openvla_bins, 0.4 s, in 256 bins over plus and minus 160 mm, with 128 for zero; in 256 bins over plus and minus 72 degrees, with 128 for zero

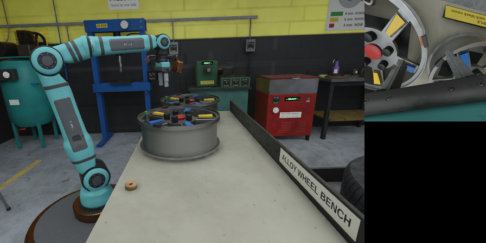R -107 -214 1225, 4 96 28, -42 -24 87, 80. Base. Camera 435, -3 -96 -28

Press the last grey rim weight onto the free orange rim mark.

128 127 128 128 128 128 185 128 128 128
